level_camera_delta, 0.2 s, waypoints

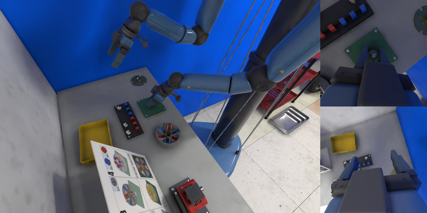R -206 416 639, -58 79 -22, -35 0 94, 94. L -45 646 588, -55 82 18, 31 1 95, 32. Base. Camera 681, 1 76 65, 100 -1 0

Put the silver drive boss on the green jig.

R500500500 L500499500500500500507 B500500500
